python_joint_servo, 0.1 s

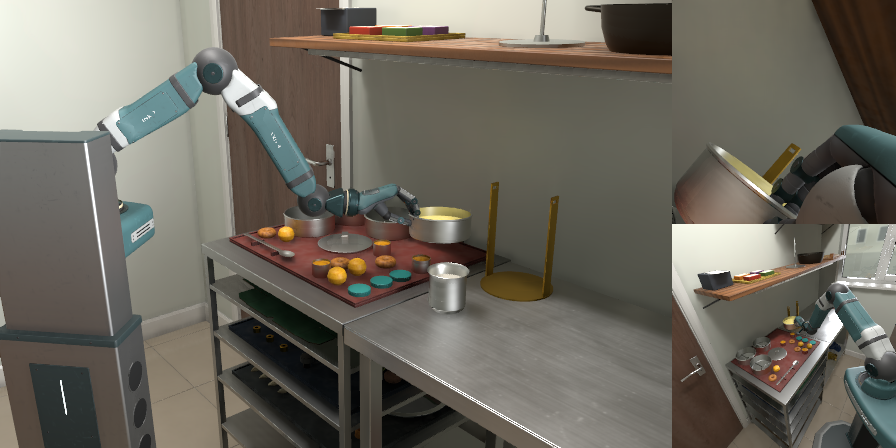R joints 75 50 102 -55 0, 261 -684 152, 19 -70 -69, 18 -66 73, 3, tips 14 38 124, 22 56 125, 5 57 126. Torso joints 732. Base. Camera -1221 -758 636, 93 16 -32, 16 -99 -2
arm.servo_j([1.306, 0.866, 1.778, -0.960, 0.000])
arm.gripper.move(0.003)
arm.move_thumb(0.014, 0.038, 0.124)
arm.move_index(0.022, 0.056, 0.125)
arm.move_middle(0.005, 0.057, 0.126)
torso.move(0.732)
base.move(0.000, 0.000, 0.000)

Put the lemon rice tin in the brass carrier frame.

arm.servo_j([1.366, 0.862, 1.750, -0.941, 0.003])
arm.gripper.move(0.000)
arm.move_thumb(0.019, 0.056, 0.117)
arm.move_index(0.020, 0.043, 0.120)
arm.move_middle(0.005, 0.049, 0.122)
